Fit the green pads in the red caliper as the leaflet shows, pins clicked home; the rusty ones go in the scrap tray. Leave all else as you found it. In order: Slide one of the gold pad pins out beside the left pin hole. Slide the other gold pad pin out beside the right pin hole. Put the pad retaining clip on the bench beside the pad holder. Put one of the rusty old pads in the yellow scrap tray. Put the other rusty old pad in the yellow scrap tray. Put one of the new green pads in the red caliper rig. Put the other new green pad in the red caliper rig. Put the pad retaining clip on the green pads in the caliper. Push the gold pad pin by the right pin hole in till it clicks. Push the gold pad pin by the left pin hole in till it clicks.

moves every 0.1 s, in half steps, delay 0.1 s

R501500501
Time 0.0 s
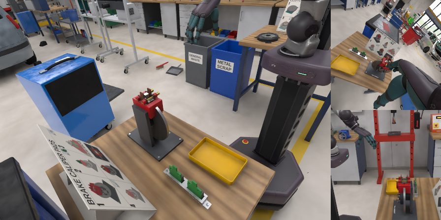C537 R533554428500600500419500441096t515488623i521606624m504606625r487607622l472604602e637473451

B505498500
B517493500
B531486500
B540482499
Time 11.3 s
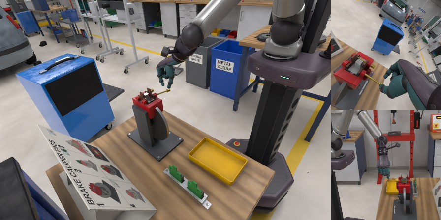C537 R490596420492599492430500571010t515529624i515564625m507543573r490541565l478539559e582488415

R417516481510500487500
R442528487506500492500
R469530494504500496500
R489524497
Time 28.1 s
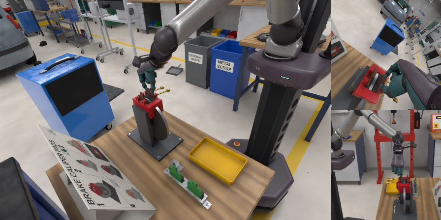C537 R474594409500600500430500571009t515529624i516563626m506543574r490540566l479539560e570498411

Rt500501500i500499500
Rt501507499i501494498m500500499r500500499l500500499
Rt501514496i502488495m500500497r500500497l500500497
R501496501t501518495i502484494l501500497
R501484501m500500497r500500497
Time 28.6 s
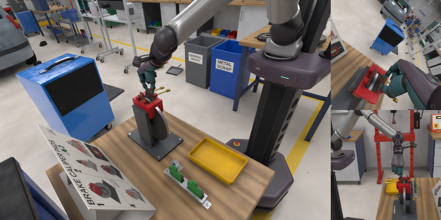C537 R474594409500600500430500571007t515530624i516560625m506544573r490540565l478539559e570498411

R501464501i503484494m500500497r500500497l501501498
R501438501m500500497l501500498
R504416501m500500497r500500497l500500498
R509398497m500500497l500500498
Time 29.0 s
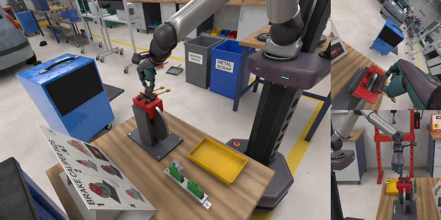C537 R474591409500600500430500571006t515531624i516560625m506544570r490540561l479540556e571496412

R519392487m500500497r500501497l500500498
R549420458500498500500
R582460426500496500500t502517495m500500497r500501498l500501498e557468498
R610496401500494500500
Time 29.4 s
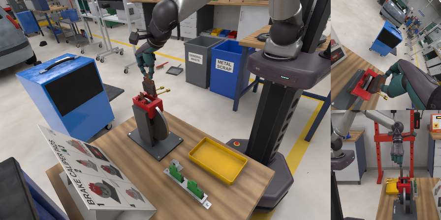C537 R476576407500600500430500571006t515531624i516560625m506544566r490541558l479540553e577491415

R623514388500492500500
R626524388m500501498r500501499l500501499
R624534390500494500500
R622550395500494500500
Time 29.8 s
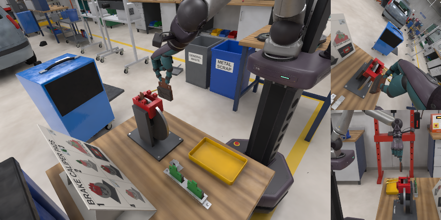C537 R494576391500600500427500569006t515531624i516560625m506544564r490541557l478541552e587487412

R619566401501492499500r499501499
R610586409500492497500
R604602418499492499500
R593618429499494499500
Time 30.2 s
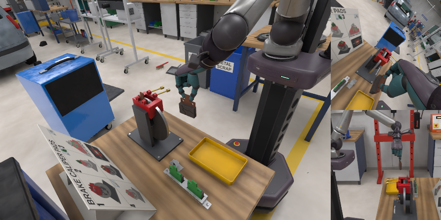C537 R512586374500600500425500566007t515531624i516560625m506545563r490542556l478542551e594488406

R586628436500494500500
R580636444500494500500e502558422
R576640446500492500500
R573636451
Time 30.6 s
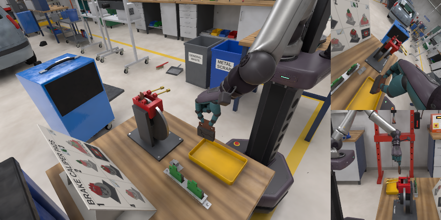C537 R526605363500600500423500563007t515531624i516560625m506545563r489543556l478542551e596494395

R566626456499494499500
R554602464
R540574475t503517495i502485495
R524544488499498501500
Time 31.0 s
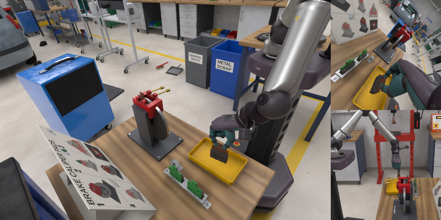C537 R537626355500600500421500561007t515531624i516560625m506545563r489543556l478542551e597505383

hold
R506506500
hold
hold
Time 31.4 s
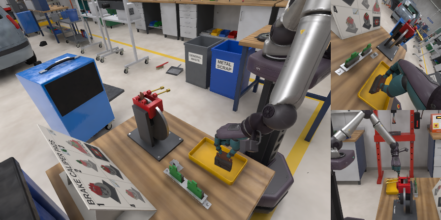C537 R539632353500600500420500560006t516531624i516561625m506545562r489543556l478542551e598509379

hold
R500510503
R499526504
R501546507
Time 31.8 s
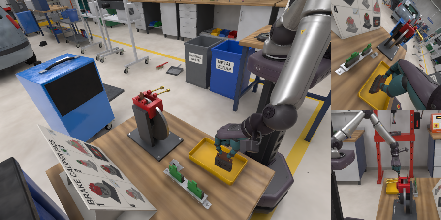C537 R540632353500600500420500560006t516532624i516561625m506545562r489543556l478542551e598509379

R504556513
R517550528496500501500
R531538546493500504500e521510488
R539528557490502507500e535500491
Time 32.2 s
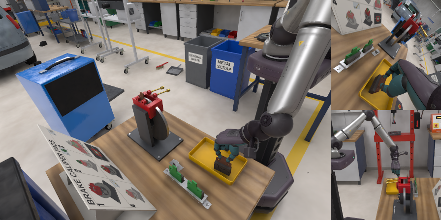C537 R540640354500600500420500560006t516532624i516561625m506545562r489543556l478542551e598514375

R545530560490502507500e544504488
R540542556490500507500e551522478
R536552549490500507500e554536470
R528556537491500506500e548546467
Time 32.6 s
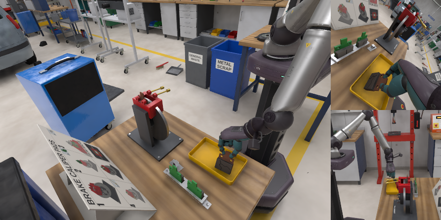C537 R546644363496600495420500561006t515531624i516561625m506545562r489543556l478542551e604514374

R521548530493500504500t501512496i502488496e541544471
R514534523496500504500t500504499i500496499e530534479
R508522514t500499500i500501500
R504512507t500497500i500503500
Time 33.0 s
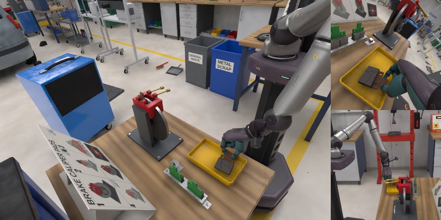C537 R550653367493599490420500560007t516531624i516561625m506545562r489543556l478542551e611521369

Rt500496500i500505500
Rm500500501r500500501l500500501
Rm500499505r500500503l501498503
Rm500499506r500499504l501497504
